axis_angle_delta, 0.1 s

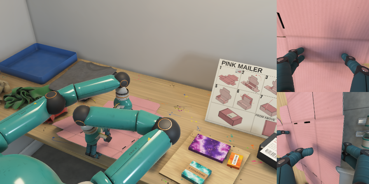R 426 -48 69, 32 -1 -95, -95 1 -32, 45, tips 0 -31 129, 12 31 131, -12 31 131. L 634 -22 20, -8 -1 -100, 1 100 -1, 99, tips 0 59 145, 12 -57 147, -12 -58 146. Base. Camera -271 -629 954, 71 41 -57, 47 -88 -4

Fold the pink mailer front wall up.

right position: 2.4 -0.1 3.5; rotation: 0.00 1.00 0.00 8.8; gripper: 4.3; thumb: 0.0 0.0 0.0; index: 0.0 -0.1 0.0; middle: 0.0 -0.1 0.0
left position: 0.0 0.0 -1.1; rotation: -0.24 0.97 0.00 0.6; gripper: 9.7; thumb: 0.0 -0.4 0.1; index: 0.0 0.0 0.0; middle: 0.0 -0.2 0.0
base: 0.0 0.0 0.0
